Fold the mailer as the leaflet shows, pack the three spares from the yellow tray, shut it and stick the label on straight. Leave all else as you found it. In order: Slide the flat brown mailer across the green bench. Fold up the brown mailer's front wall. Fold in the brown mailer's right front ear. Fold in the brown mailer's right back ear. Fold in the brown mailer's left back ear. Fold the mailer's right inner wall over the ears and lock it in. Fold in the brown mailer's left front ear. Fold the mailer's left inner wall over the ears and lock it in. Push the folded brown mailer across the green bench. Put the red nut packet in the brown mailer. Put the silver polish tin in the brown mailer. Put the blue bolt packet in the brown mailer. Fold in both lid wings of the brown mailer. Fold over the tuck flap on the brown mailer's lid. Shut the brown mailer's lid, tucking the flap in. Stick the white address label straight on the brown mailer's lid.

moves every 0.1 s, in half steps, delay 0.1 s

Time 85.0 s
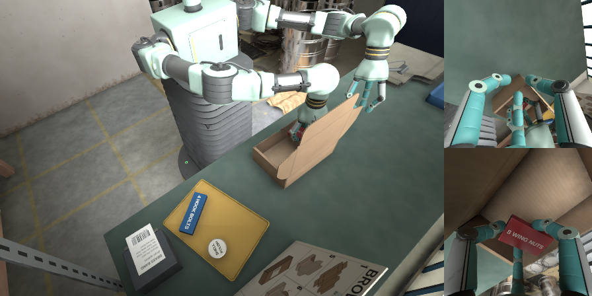C552 R560661385500600500423500564052t500468646i530518646m470518646e490594378 L603637394496594465546471416029t500523646i520489647m480489647e599609479

R496560502
R496548502
R496528502
R498512502t500504499i491497498m509497498
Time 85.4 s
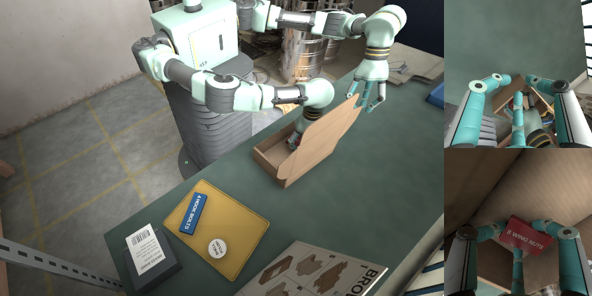C552 R560672385500600500423500564052t500468646i530518646m470518646e490600378 L603637394496594465546471416029t500523646i520489647m480489647e599609479

Rt500501500i497499500m503499500
Rt500499500i501500500m499500500
Rt500498500i502501500m498501500
Rt500497500i503502500m497502500
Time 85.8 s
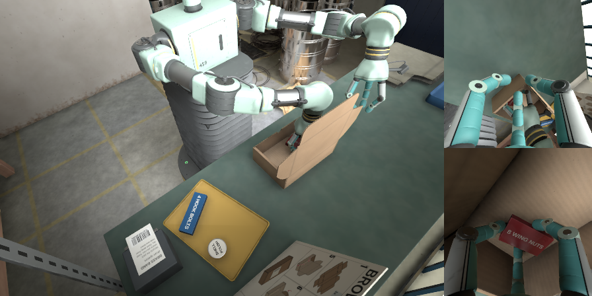C552 R560673385500600500423500564055t500467646i532518646m468518646e490600378 L603637394496594465546471416029t500523646i520489647m480489647e599609479

R496498500t500496500i503502500m497502500
Rt500493500i504503500m496503500
Rm498502500
Rt500495500i503502500m498501500
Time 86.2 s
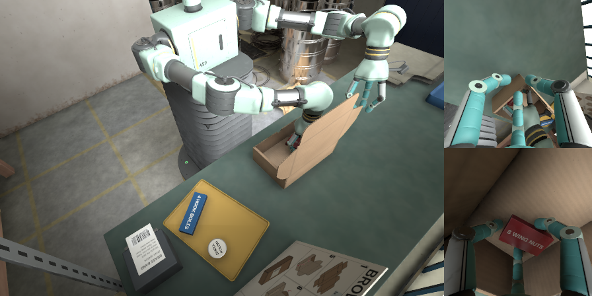C552 R560673385500600500423500564065t500460646i535521646m464521646e490600378 L603637394496594465546471416029t500523646i520489647m480489647e599609479

Ri503501500
hold
Ri503501501
Rt500500501
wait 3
R496460502
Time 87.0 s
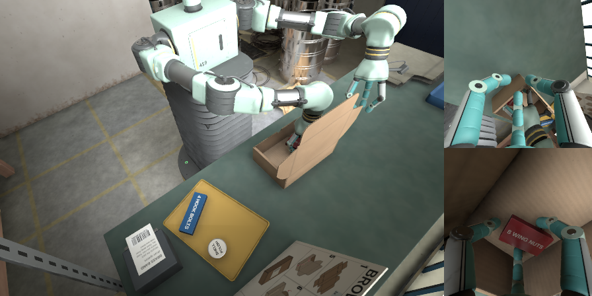C552 R560673385500600500423500564069t500458647i538521647m464521646e490600378 L603637394496594465546471416029t500523646i520489647m480489647e599609479

R494422499i502501500
R480392496498502500500i499500500
R459390488498504500500i498499500
R424412474500512500500
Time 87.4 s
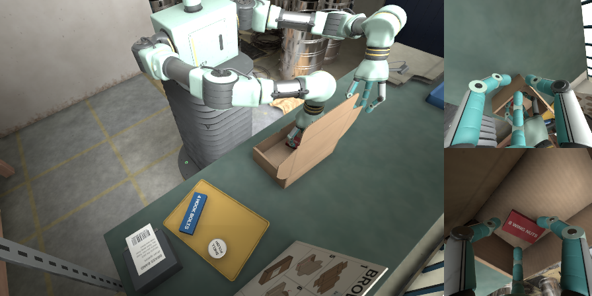C552 R558659384500600500423501564069t500458647i538522647m464521646e487591376 L603637394496594465546471416029t500523646i520489647m480489647e599609479

R396436457500520500500
R378460441502524500500
R373474430500522500500
R373484424502520502500
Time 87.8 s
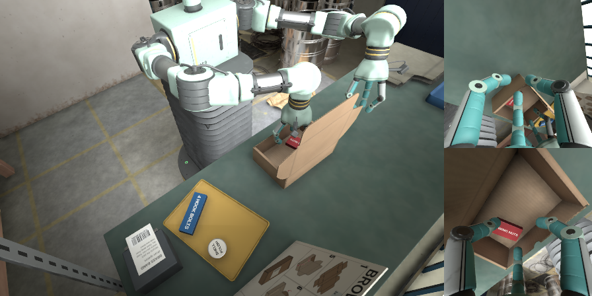C552 R540651375501600500431501573068t500458647i537521647m464521646e470584364 L603637394496594465546471416029t500523646i520489647m480489647e599609479

R376490419500520502500
R380494413500520502500
R385498407500518500500
R390502400500518500500
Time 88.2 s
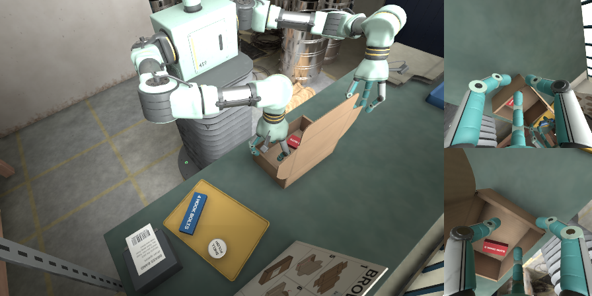C552 R521650361500600500440501580068t500458647i537521647m464521646e450583356 L603637394496594465546471416029t500523646i520489647m480489647e599609479

R392504396500516500500
R399506393500516500500
R403508389500516500500
R410510384500518502500
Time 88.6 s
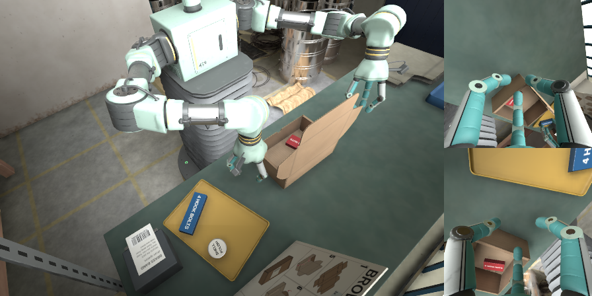C552 R504651344501600500448500585068t500458647i537521647m464521646e434584353 L603637394496594465546471416029t500523646i520489647m480489647e599609479

R414510380500518502500
R418512377500518502500
R425514375500520500500
R431516372498520500500
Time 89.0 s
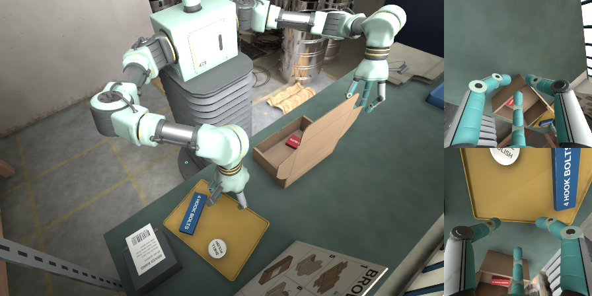C552 R491654323500600501457499590068t500458647i537521647m464521646e426586352 L603637394496594466546471416029t500523646i520489647m480489647e599609479

R437518373498522500500
R447524378498520500500
R456532387498518500500
R469528414498514500500
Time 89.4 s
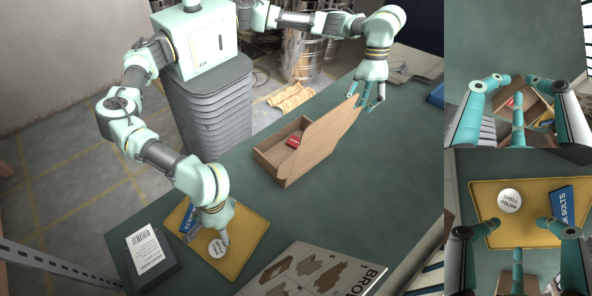C552 R481658302500600501468499595068t500458647i537521647m464521646e430591351 L603637394496594466546471416029t500523646i520489647m480489647e599609479

R481518450
hold
hold
hold
